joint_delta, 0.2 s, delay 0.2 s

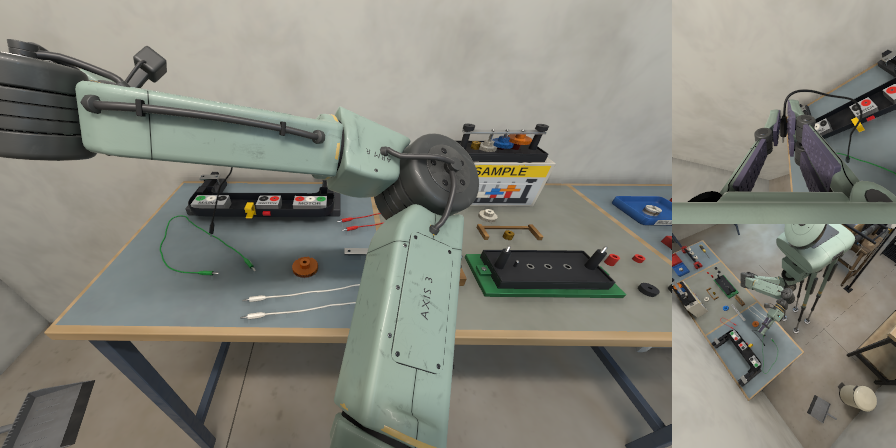R joints 24 113 -57 119 53 -99 -59, 692 278 306, 93 19 -31, -6 -76 -65, 9. Torso joints 550. Base. Head 0 38. Camera 243 0 442, 79 0 -61, 0 -100 0

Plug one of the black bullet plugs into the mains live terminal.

R509500510512508496493496
